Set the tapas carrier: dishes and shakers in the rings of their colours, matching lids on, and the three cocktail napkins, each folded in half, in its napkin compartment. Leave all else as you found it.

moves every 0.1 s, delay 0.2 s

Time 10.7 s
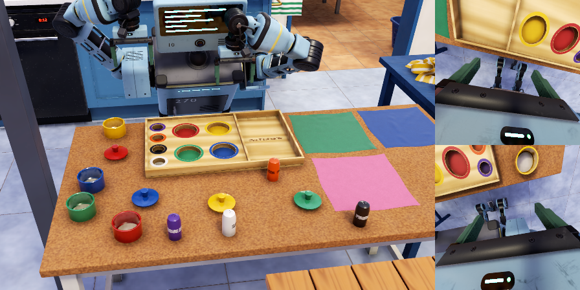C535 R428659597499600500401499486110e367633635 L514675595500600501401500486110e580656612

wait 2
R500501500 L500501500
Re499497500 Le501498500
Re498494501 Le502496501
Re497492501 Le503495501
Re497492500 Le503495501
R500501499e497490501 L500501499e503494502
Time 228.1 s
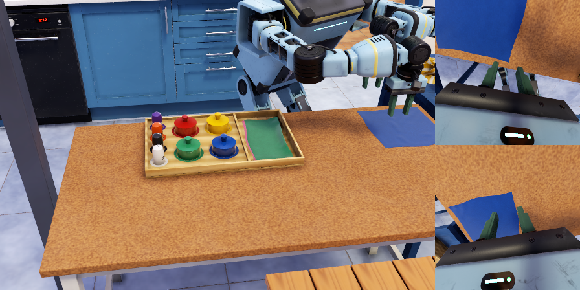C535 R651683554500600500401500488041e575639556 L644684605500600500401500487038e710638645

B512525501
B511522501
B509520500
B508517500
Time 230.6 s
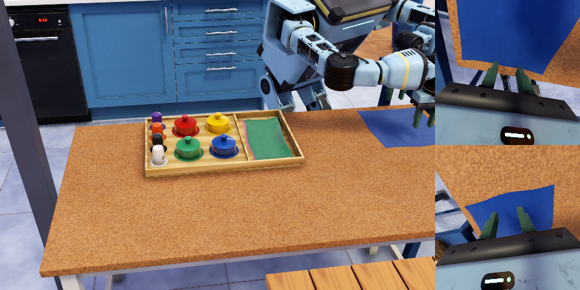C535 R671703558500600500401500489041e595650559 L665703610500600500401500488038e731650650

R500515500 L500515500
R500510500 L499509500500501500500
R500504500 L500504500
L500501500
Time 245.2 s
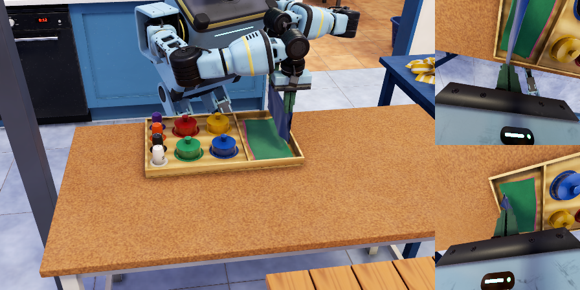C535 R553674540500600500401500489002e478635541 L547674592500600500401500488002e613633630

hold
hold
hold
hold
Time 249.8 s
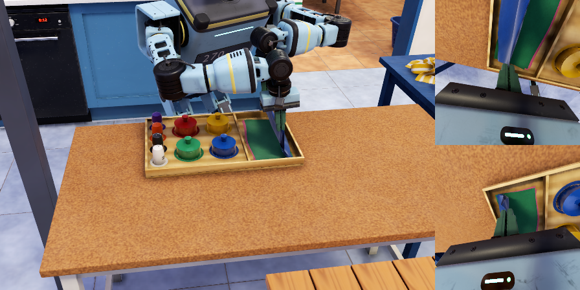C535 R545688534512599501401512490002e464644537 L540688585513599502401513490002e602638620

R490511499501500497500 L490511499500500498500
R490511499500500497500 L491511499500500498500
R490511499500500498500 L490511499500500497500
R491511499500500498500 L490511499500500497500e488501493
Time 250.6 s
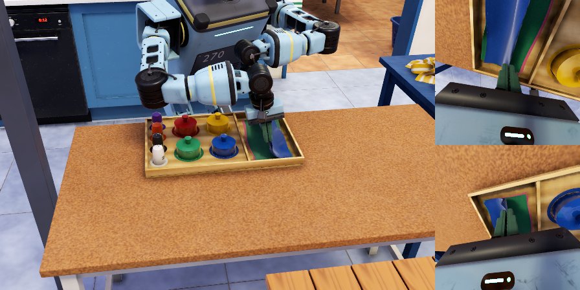C535 R537697533519598502402519491002e450651536 L532697584519598502402519490002e592642614

R492513499500500498500 L492513499500500498500
R493513499500500497500 L492513499500500498500
R493513499 L492513499501500498500
R494510499500500498500 L494511499501500498500
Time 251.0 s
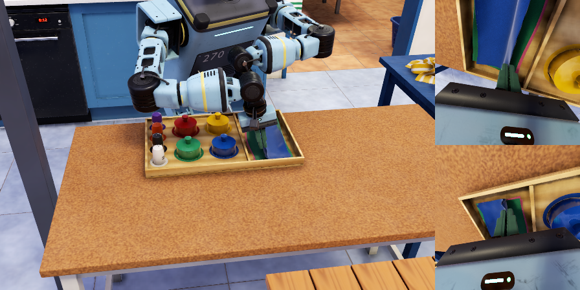C535 R534703533522597502403522491002e445654537 L528703584523597502403523490002e587644612

R496508500501500498500 L496508500500500498500
R497505500 L498505500
R498503500500500499500 L498503500
R499502500 L499502500
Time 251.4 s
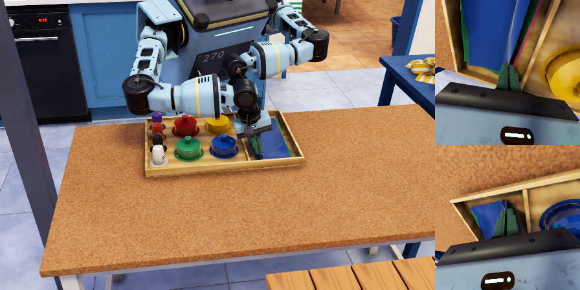C535 R531707532525597503404525491002e441656537 L526707584525597502404526490002e584646611

hold
hold
hold
R500500500500500500522 L500500500500500500522
hold
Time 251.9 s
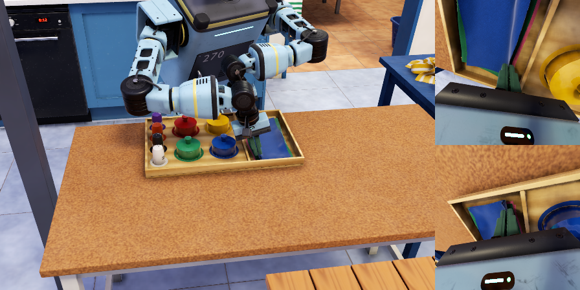C535 R531708532526597502404526491002e441656537 L526708584525597502404525490002e583647611

hold
hold
hold
hold
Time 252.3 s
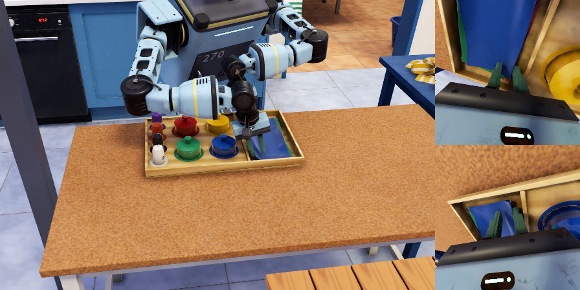C535 R531708532526597502404526491024e441656537 L526708584525597502404525490024e583647611

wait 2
R500499500 L499498500
R500497500500500501500 L499497500
R499494500 L499494500
R498492500500500501500 L498492500500500501500
R497489499500500502500 L497489500500500502500
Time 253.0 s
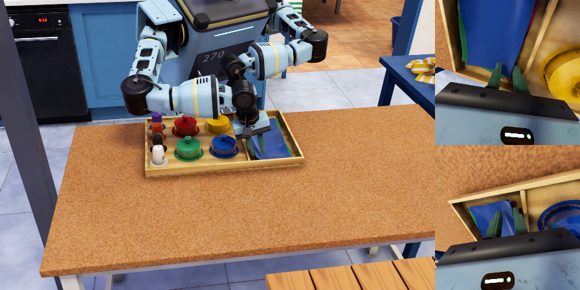C535 R531706532525597503404525491024e441656537 L525707584525597502404525490024e583646611

R497486499 L497487500500500502500
R498487500499500503500 L499487500500500502500
R499489500499500504500 L500489500500500503500
R502490500500500504500 L502491500499500505500
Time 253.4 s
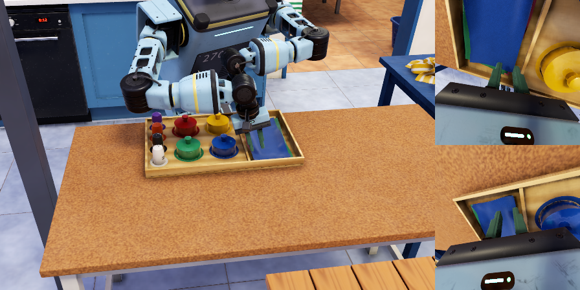C535 R529701532522598502403522491024e442653537 L524701584522597502403523490024e584644611

R503492500500500505500 L503492500499500506500
R503493500499500506500 L503493500500500505500
R503493501499500506500 L503493500500500505500
R503494501499500505500 L503494501499500505500e511497505
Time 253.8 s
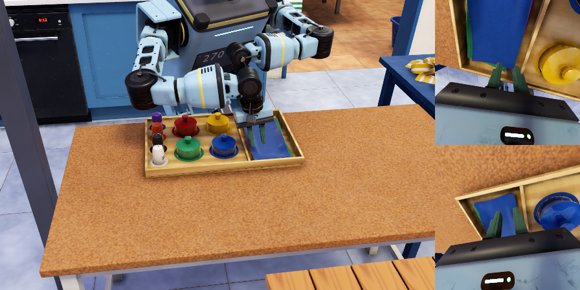C535 R531697532514599501401514490024e447650536 L525697583514599501401514490024e588644613

R503496500500500503500 L503495501499500504500
R502497500500500502500 L502497500500500502500
hold
R500499500500500501500 L500500500
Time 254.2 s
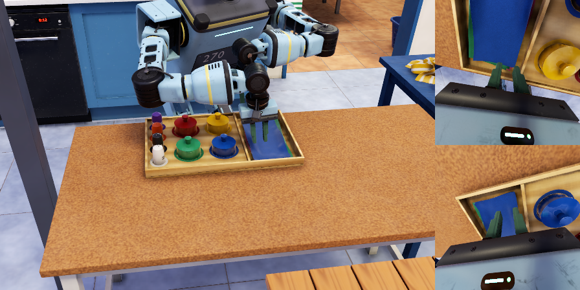C535 R532695533509600501401509490024e451648536 L526695584509600501401509490024e592643615

hold
R500500500
hold
R500500500500500500504 L500499500500500501503
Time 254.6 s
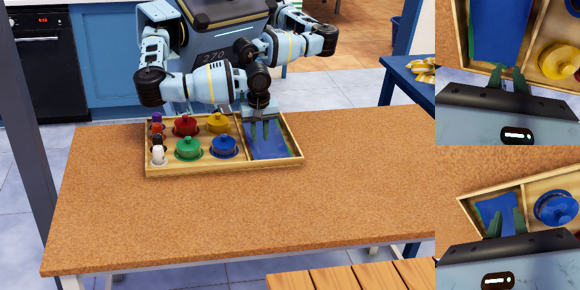C535 R532695532508600501401509490024e451648536 L526695584509600501401509490024e592643615

R500497500 L500497500
R500493500500500501507 L501495500500500501504
R499487500499500502500 L501490500
R499482500499500503508 L501484500500500502506
R499474501500500503500 L502478501500500503500
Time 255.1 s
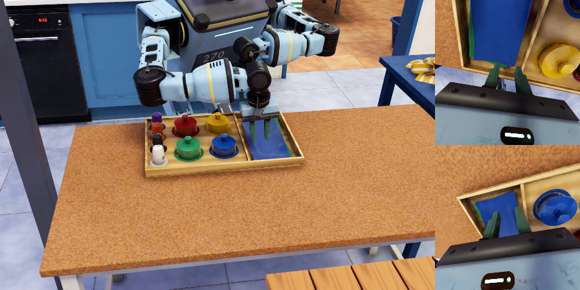C535 R531693532507600501401508490032e452647536 L527694584508600501401508490031e593642615

R497469501500500504508 L503475501499500503507
R491469503499500504500e501480500 L505473501499500504500
R484473505499500504505e493481500 L508474502500500504506
R477480508e482480499 L512477505e514482510
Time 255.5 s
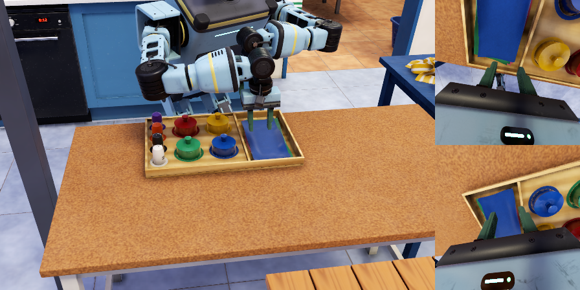C535 R530679533502600500401502490048e454639535 L528682584502600500401502490044e596638617

R472486511501500501504e474484500 L517481507500500501505e516477512
R470488512e472491501 L520483508e518484514
R471489512500500500505 L522486509500500500506e518490515
R470490512 L524488510
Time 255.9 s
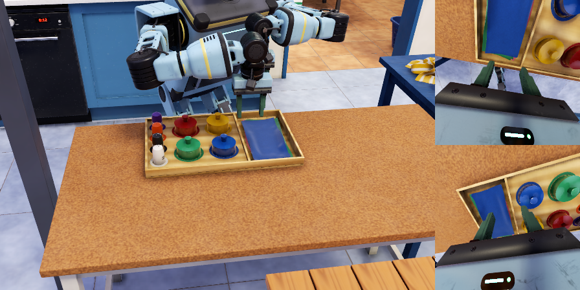C535 R520672537500600500400500490057e444633535 L534674586500600499401500490055e603630622

R470490512500500500505 L524488509500500500505
R470490512 L524489509e518486519
R471490512 L523488509501500500503
R475491510 L519489508e513488517
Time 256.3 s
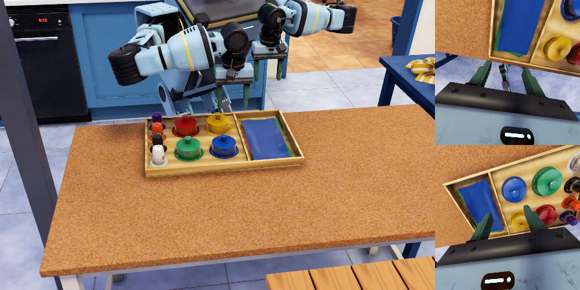C535 R507668543500600499400500490067e432632537 L544669590500600499400500490066e611626630

R481493508501500501503 L515493506
R487496505 L511495504
R492498503 L506497503
L503499501
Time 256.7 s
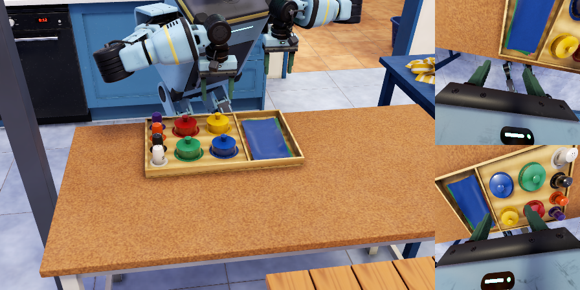C535 R497664547500600500400500490070e424631539 L552664593500600500400500490069e616623636

hold
hold
hold
hold
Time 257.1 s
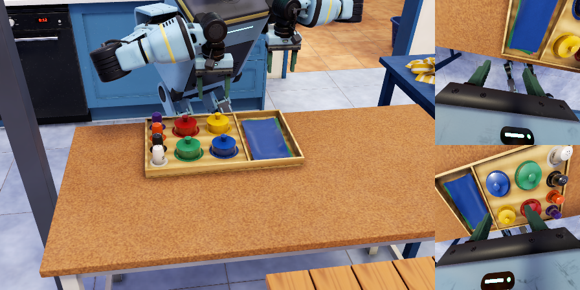C535 R496664547500600500400500490070e423631539 L553664594500600500400500490069e617623636

hold
hold
hold
hold
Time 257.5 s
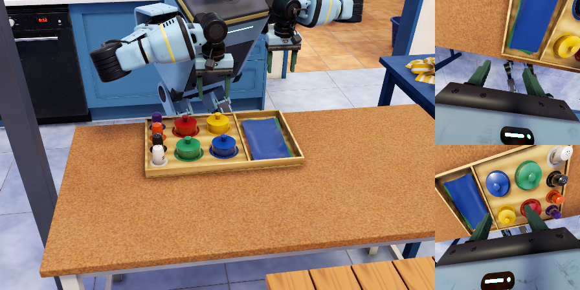C535 R496664547500600500400500490070e423631539 L553664594500600500400500490069e617623636

hold
hold
hold
hold
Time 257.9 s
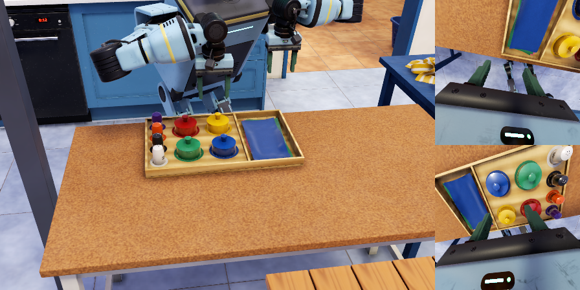C535 R496664547500600500400500490070e423631539 L553664594500600500400500490069e617623636

done
